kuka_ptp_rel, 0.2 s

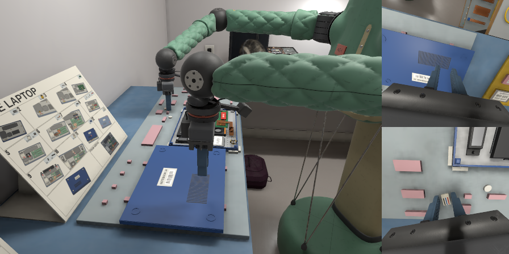R joints 95 42 -106 96 92 -76 -124, 829 -207 27, 0 0 -100, 5 100 0, 28. L joints 96 59 -97 96 -87 87 19, 810 420 125, 0 0 -100, 30 95 0, 26. Torso joints 643. Base. Camera 921 911 467, -15 -89 -44, -98 18 -1

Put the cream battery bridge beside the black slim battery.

R: PTP_REL {A1 -0.01, A2 -0.04, A3 -0.03, A4 -0.03, A5 0.01, A6 -0.05, A7 0.00}
R: GRIP(0.0)
